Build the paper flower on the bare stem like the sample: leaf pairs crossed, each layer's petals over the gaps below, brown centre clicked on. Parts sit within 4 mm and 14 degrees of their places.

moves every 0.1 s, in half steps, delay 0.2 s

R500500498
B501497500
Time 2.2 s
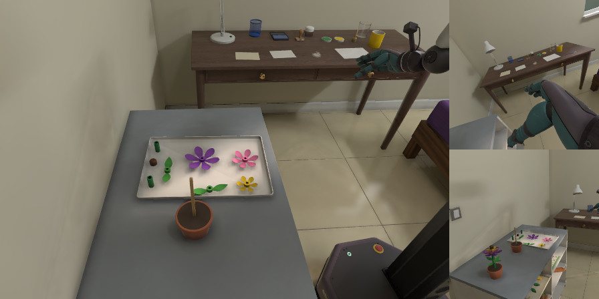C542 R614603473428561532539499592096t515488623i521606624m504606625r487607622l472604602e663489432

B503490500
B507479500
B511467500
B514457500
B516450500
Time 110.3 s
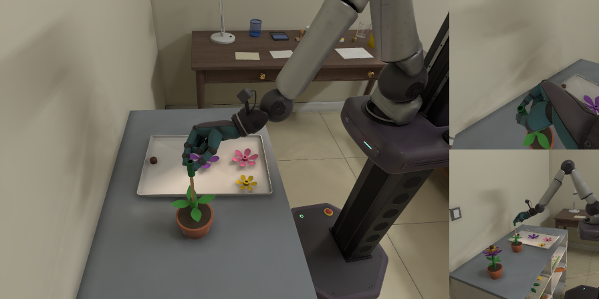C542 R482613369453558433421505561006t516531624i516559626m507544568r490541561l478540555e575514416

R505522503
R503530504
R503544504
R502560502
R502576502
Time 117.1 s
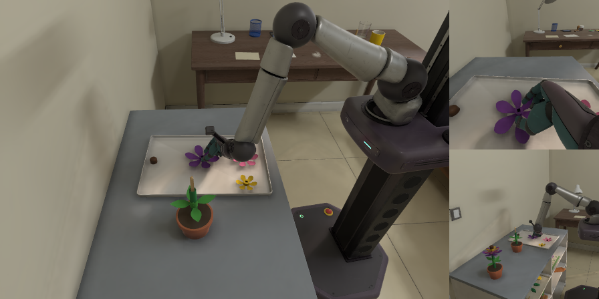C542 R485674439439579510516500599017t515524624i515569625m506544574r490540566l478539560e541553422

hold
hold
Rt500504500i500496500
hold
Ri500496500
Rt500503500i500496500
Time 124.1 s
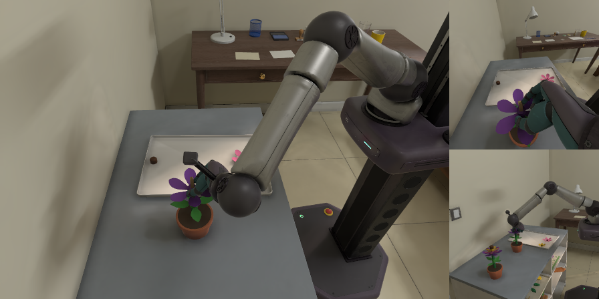C542 R483632367441579518531501595018t515524624i516570626m507544572r490540564l478540558e552547391

R514482500l501499501
R526468495i499499500
R540456495
R546452498
R554456519500502500500
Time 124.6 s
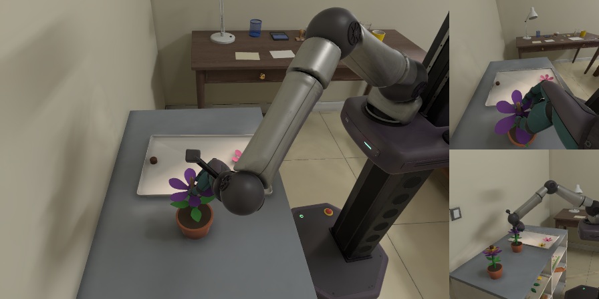C542 R485630367441579518531501595018t515524624i515570626m506544574r490540566l479539559e553546391

R561462544503506504500
R570478575504510511500
R578492598507516519500
R581514614511520527500
R580530620513524530500
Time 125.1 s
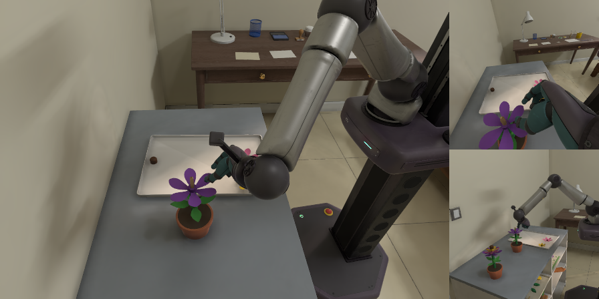C542 R496623373439576521533501594018t515524624i515569626m506544574r490540566l479539559e558536395

R576548621515530530500
R572562617515534526500
R567574612511536516500
R560584607505536507500
R555590604497536496500
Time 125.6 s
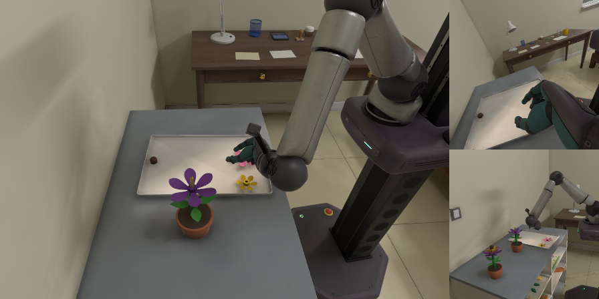C542 R510630395431562538549501587018t515524624i515569626m506544574r490540566l479539559e561531398

R550596601492534489500
R550600597485530482500
R547602595482526479500
R545600594480522479500
R542592590482518481500
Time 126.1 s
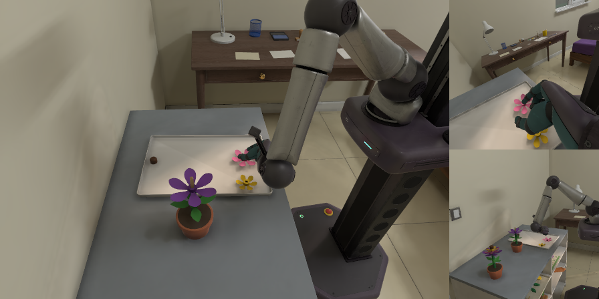C542 R521648415443565550567500574018t515524624i515569626m506544574r490540566l479539559e553539402

R538574579487512486500
R532552563492508491500
R521530541
R512514522498502498500
hold
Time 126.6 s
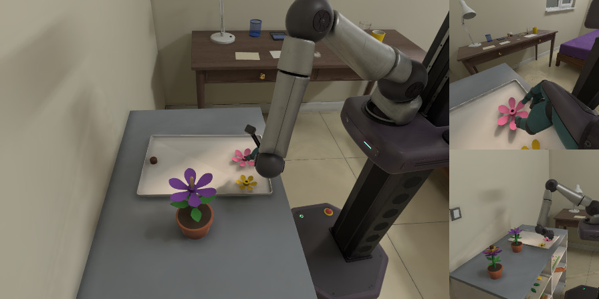C542 R528664430456575549574500567018t515524624i515569626m506544574r490540566l479539559e546545411

hold
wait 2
R495508509
R488520514
R482532524
R479540528
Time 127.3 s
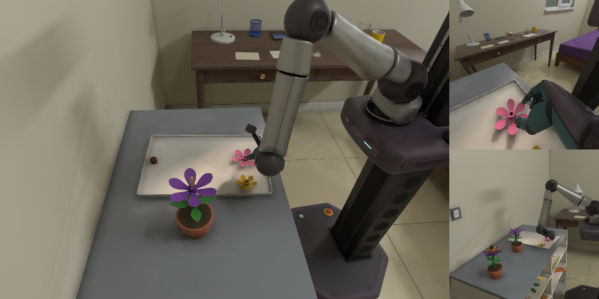C542 R529665432456575549574500567018t515524624i515569626m506544574r490540566l479539559e546546413

R479540528
R480538526
R483530521
R489522516
hold
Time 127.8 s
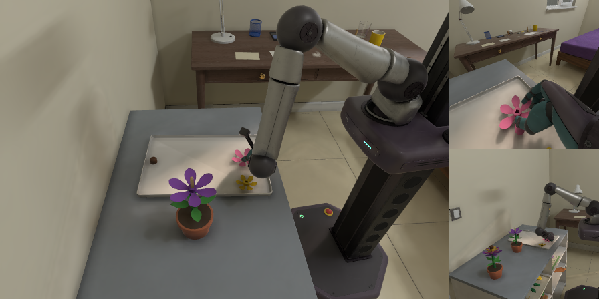C542 R525672437456575549574500567018t515524624i515569626m506544574r490540566l479539559e542553414

hold
hold
R500500502
hold
hold
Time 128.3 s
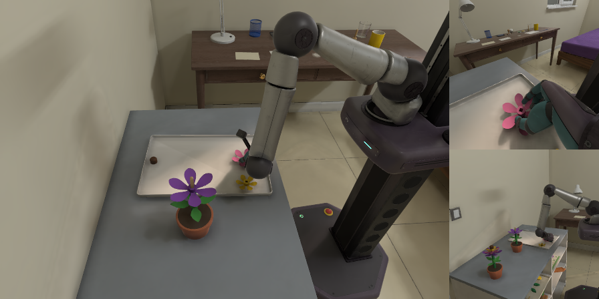C542 R523675439456575549574500567018t515524624i515569626m506544574r490540566l479539559e541555415

Rt500505500i500493500
hold
Rt500505500i501493500
Rt500505500i501492500
Rt500504500i501493500
Rt500501500i500496499
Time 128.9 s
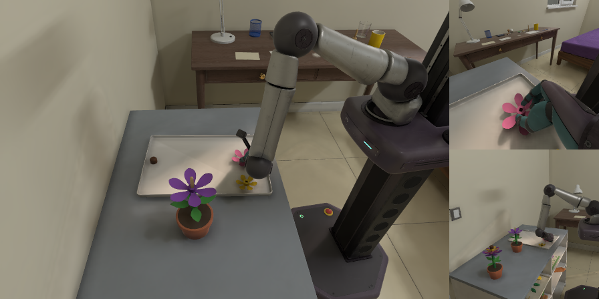C542 R523675439456575549574500567010t515528625i515563626m506544575r490540566l479539559e541555415

Rt500505498i501494497m500500498r500501498l500500498
Rt500506498m501500497r500500497
Rt500510498i501493498l500500497
Rt501508499m500500497r500500497
Ri501492499m500500497l500500498
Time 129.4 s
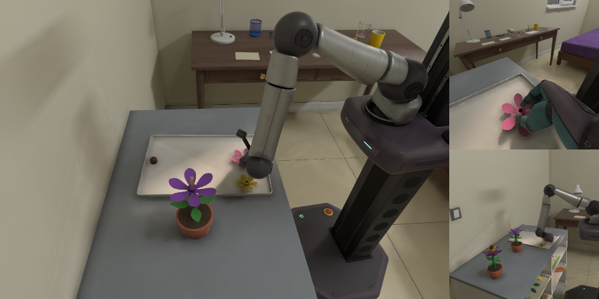C542 R523675439456575549574500567009t515529625i516560625m506544573r490540564l479539558e541555415

hold
Rm500500497r500501498l500501498
hold
hold
R497480496
R494458489
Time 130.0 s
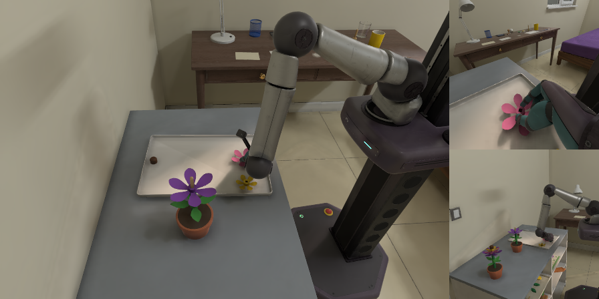C542 R523675439456575549574500567008t515529625i516560627m506544568r490541560l479540555e541555415

R485430470500494500500
R475408452500488500500
R463396431500480500500
R457392420500472500500
R452392415500466500500
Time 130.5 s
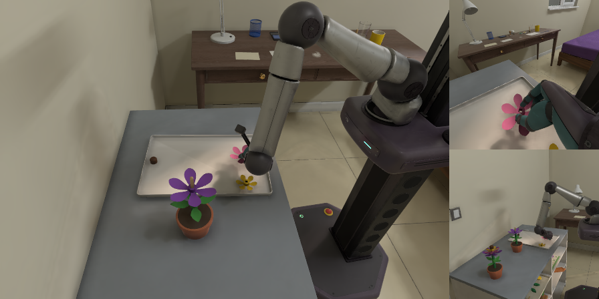C542 R521667435455575548573500569008t515529625i516560627m506544568r490541560l479540554e544549414

R452396413500458500500
R452400415500454502500
R453406417500450502500
R456412423500448502500
R456418424500448500500
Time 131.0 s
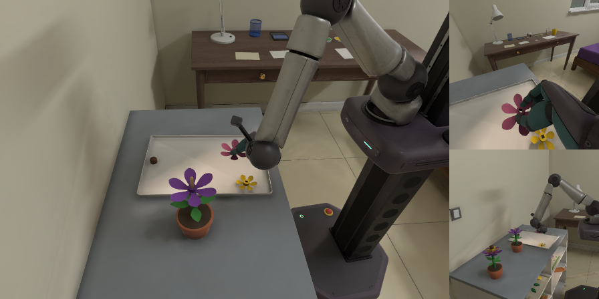C542 R512647418446576536555500583008t515529625i516560627m506544568r490541560l479540554e554535411

R457422428500448500500
R457424426500448500500
R453422421500448502500
R448422414500448502500
R442428403500450502500
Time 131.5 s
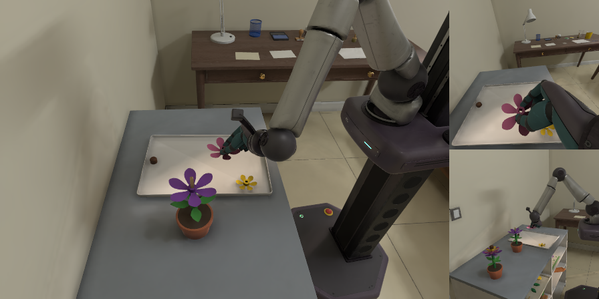C542 R502631403437576516524500597008t515529625i516560627m506544568r490541560l479540554e563525410

R439438395500454502500
R438456389500460502500
R440476389500468500500
R448494404500476500500
R460504426500484500500
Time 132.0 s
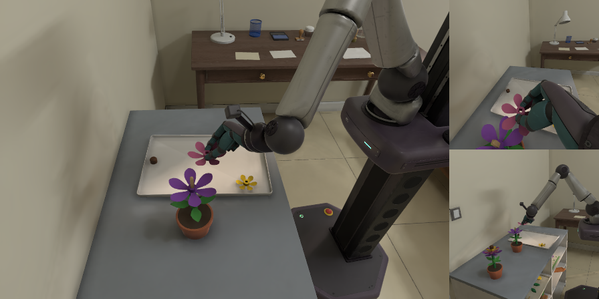C542 R491618383434575495493500600008t515529625i516560627m506544568r490541560l479540554e567521409

R476506456
hold
R497500492
R502498500498498502500
hold
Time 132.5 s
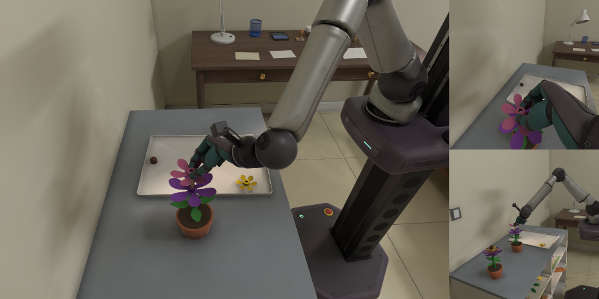C542 R484618369435576489482499598008t515529625i516560627m506544568r490541560l479540554e563526404

hold
hold
R501506504
R501512504500500498500
R501522504
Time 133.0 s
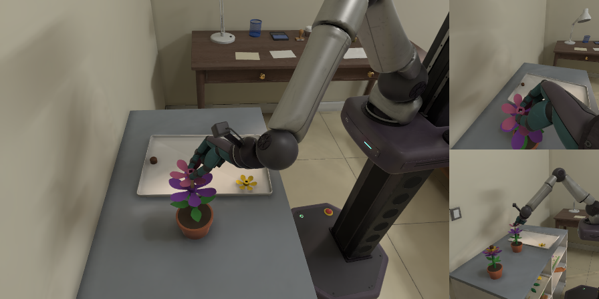C542 R484618368435575488481500598008t515529625i516560627m506544568r490541560l479540554e563526404

R501530504
R503542504
R502552502
R502548502
R502536502
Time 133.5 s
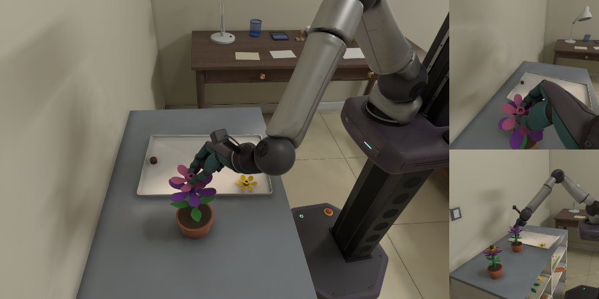C542 R483624369436575488481500598008t515529625i516560627m506544568r490541560l479540554e561528403

R502518502
R503508504
hold
hold
hold
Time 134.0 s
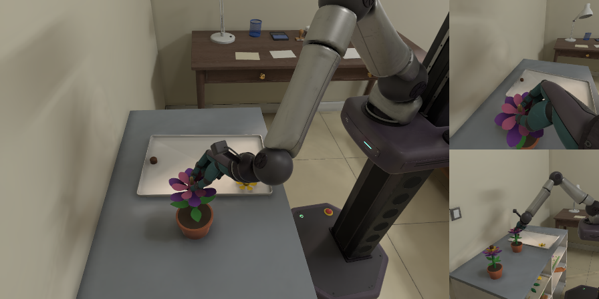C542 R484630369436575488481500598008t515529625i516560627m506544568r490541560l479540554e559532401

Rt501506498i501494498
Rt500502500i500498500
R500498502t500499500i500501500
Rt500497500i500503500
Rt500495500i499505500
Rt500491499i499512498m500500502r500500502l500500502
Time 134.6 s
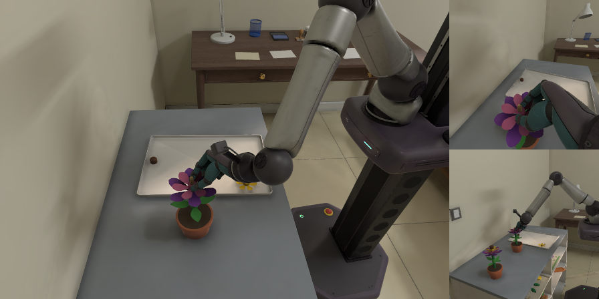C542 R484630369436575488481500598009t515528625i516561627m506544568r490541560l479540554e559532401

Rt500496500i499508499l500499504
Rt500500499m500501503
Rt500503500i500499500m500500502r500500502
Ri500499500m500500502l500500502
R505494503m500500502r500500502
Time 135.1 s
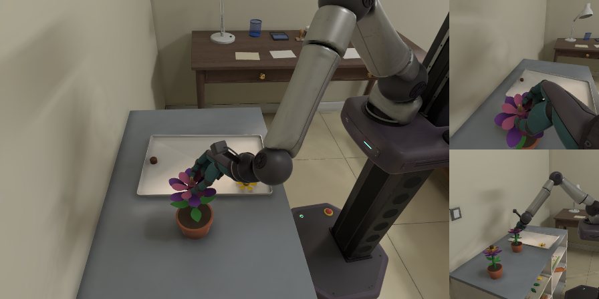C542 R483630369436576488481500598021t515522625i515571626m506544570r490541562l478539558e559532401

R515482505m500500502r499500502
R530468507i500499500m500500502
R544456510r500500502l501500500
R558452516500498502500m500500502
R572466526500490502500
R582486536499480506500
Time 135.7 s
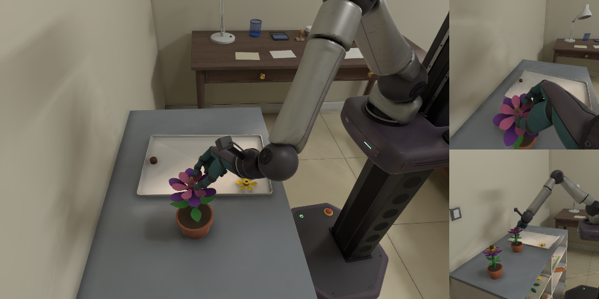C542 R487626369436575487481500598018t515524625i515570626m507544573r490541565l478539559e561529403

R585510546498468511500
R584530550495460515500
R576544552493454516500
R566550549493452516500
R555550545490450514500
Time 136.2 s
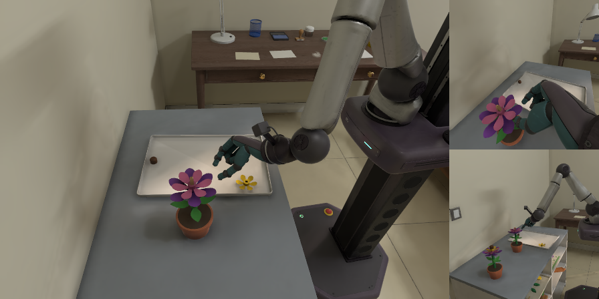C542 R501624375434572478467499595018t515524625i515569626m507544574r490541566l479539559e570519407

R546548543490450512500
R540546540490448510500
R535544536491448508500
R531542535493448505500
R528542534493446505500
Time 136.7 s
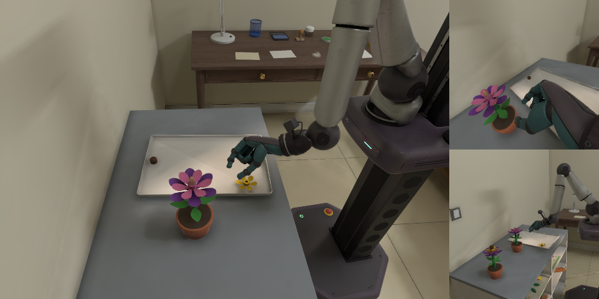C542 R511633383438564454439499579018t515524625i515569626m507544574r490541566l479539559e568520412

R524540534492446503500
R520540535494446503500
R516538534496446501500
R514540534498446500500
R512540534500446500500
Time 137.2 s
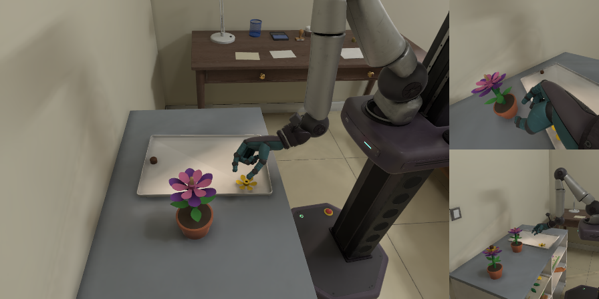C542 R516641389456560433416500554018t515524625i515569626m507544574r490541566l479539559e559527425

R511540537500446500500
R509540539502446500500
R505542542506446499500
R502542544508446499500
R500544547510446498500
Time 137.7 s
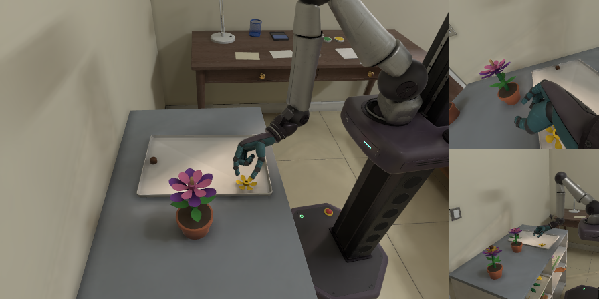C542 R518649395482559421402500522018t515524625i515569626m507544574r490541566l479539559e554534440

R495546554512448500500
R495548562513448502500
R491546573513450502500
R492546581513452502500
R494538580510460500500
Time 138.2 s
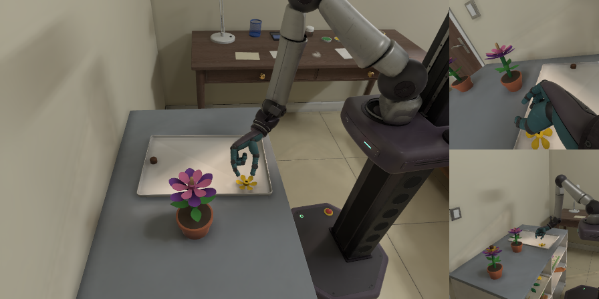C542 R519657404510564424401500487018t515524625i515569626m507544574r490541566l479539559e551540447

R500528569506468501500
R502516546
R505508526500488500500
hold
R503500504500498500500
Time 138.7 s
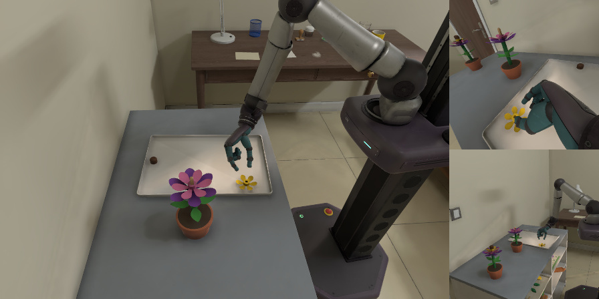C542 R518665418528568432407500463018t515524625i515569626m507544574r490541566l479539559e548548451

hold
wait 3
R499500496
hold
hold
hold
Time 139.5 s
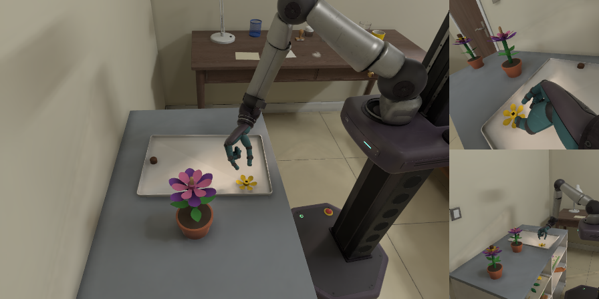C542 R518665419529568433408500461018t515524625i515569626m507544574r490541566l479539559e548549451

hold
R505508493
R509520484
R514532473
R516540467
R516540467
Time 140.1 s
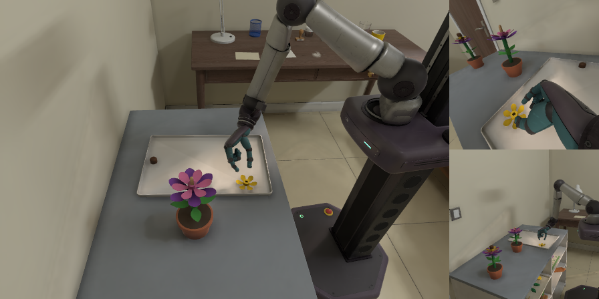C542 R519667418529568433408500461018t515524625i515569626m507544574r490541566l479539559e547549451

R517536469
R514528475
R511520482
R506512489
hold
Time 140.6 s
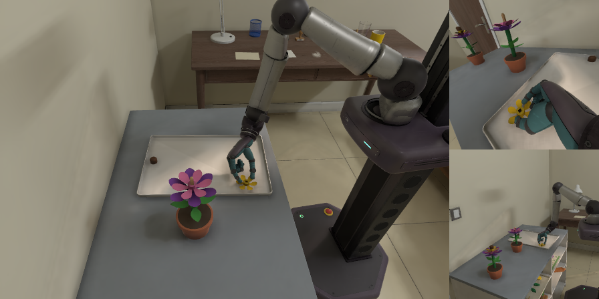C542 R521674412529568433408500461018t515524625i515569626m507544574r490541566l479539559e545555450

hold
R502500500
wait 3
Rt500506500i500494500
hold
Rt499506500i500494500
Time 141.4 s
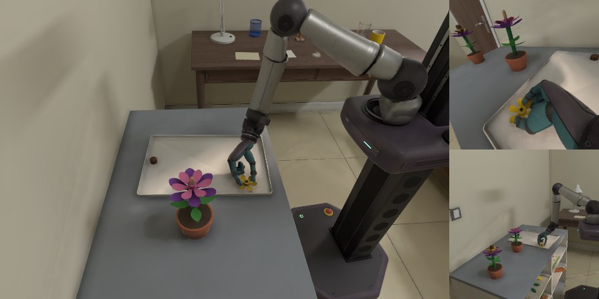C542 R522675411529568433408500461018t515524625i515569626m507544574r490541566l479539559e544556450

Rt499505500i500494500
Rt500505500i501494500
Rt500502499i500497499
Rt501506498i501494498m500500498r500500498l500500499
Rm500500497r500500497l500500497
